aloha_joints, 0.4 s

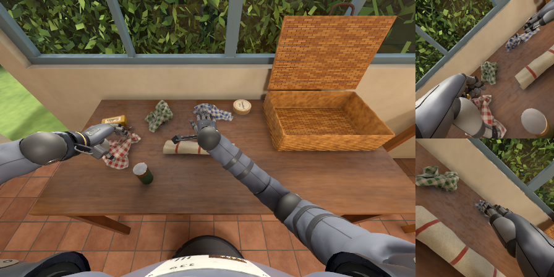R joints 30 5 -49 99 -9 -80 45, 558 24 122, 21 2 -98, 97 9 21, 31, tips 57 102 75, 27 143 98, 4 153 102, -18 145 97, -40 123 85. L joints 11 89 -29 132 40 -43 54, 452 319 203, 17 -3 -99, -97 17 -17, 80, tips 15 1 125, 21 -94 125, 4 -94 125, -13 -95 122, -27 -93 108. Torso joints 760. Base. Head 0 52. Camera 125 0 664, 62 0 -79, 0 -100 0
[0.193, 1.547, -0.498, 2.311, 0.702, -0.751, 0.940, 0.83, 0.015, 0.001, 0.125, 0.021, -0.094, 0.125, 0.004, -0.094, 0.125, -0.013, -0.095, 0.122, -0.027, -0.093, 0.108, 0.518, 0.083, -0.849, 1.735, -0.155, -1.401, 0.792, 0.32, 0.057, 0.102, 0.075, 0.027, 0.143, 0.098, 0.004, 0.153, 0.102, -0.018, 0.145, 0.097, -0.040, 0.123, 0.085, 0.760, 0.000, 0.000, 0.000, 0.001, 0.907]

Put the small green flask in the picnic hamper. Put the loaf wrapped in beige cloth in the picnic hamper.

[0.193, 1.547, -0.498, 2.311, 0.702, -0.752, 0.939, 0.84, 0.015, 0.001, 0.124, 0.021, -0.094, 0.125, 0.004, -0.095, 0.125, -0.012, -0.094, 0.122, -0.028, -0.096, 0.107, 0.518, 0.083, -0.849, 1.735, -0.155, -1.401, 0.792, 1.00, 0.023, -0.007, 0.125, 0.021, 0.108, 0.123, 0.004, 0.108, 0.125, -0.013, 0.112, 0.120, -0.030, 0.108, 0.100, 0.760, 0.000, 0.000, 0.000, 0.001, 0.907]
